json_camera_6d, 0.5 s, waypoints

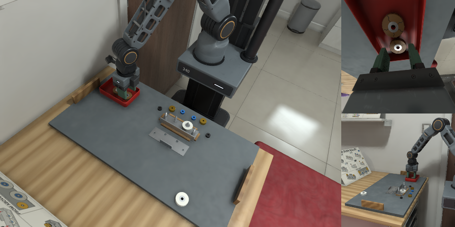R -175 -92 896, -12 61 78, 52 -63 58, 47. Camera 726, 12 -61 -78
{"arm": {"position": [-0.175, -0.092, 0.896], "rotation": [-0.842, -0.480, 0.245, 0.525, -0.627, 0.576], "gripper": 0.047}}

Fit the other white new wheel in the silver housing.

{"arm": {"position": [-0.103, 0.007, 0.798], "rotation": [-0.978, -0.141, -0.153, 0.016, -0.784, 0.621], "gripper": 0.058}}
